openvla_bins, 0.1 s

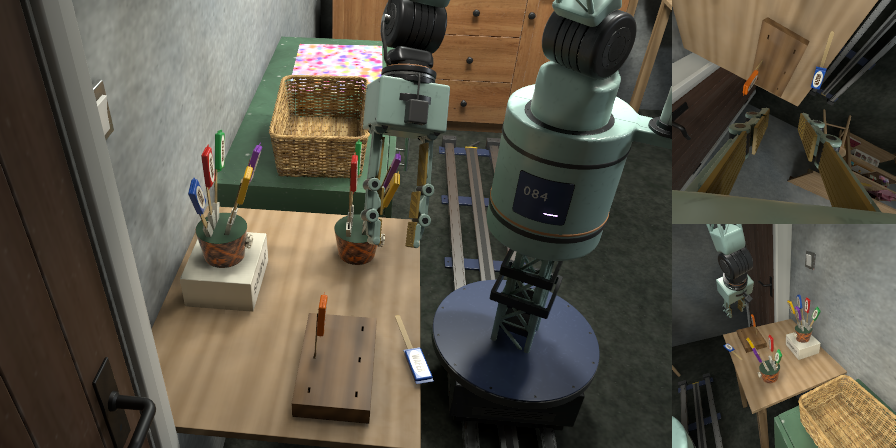R 95 11 1040, -9 100 0, 96 9 26, 54. Base. Camera 1687, 1 -80 -61

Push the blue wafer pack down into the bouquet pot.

131 138 130 142 127 133 78 128 128 128
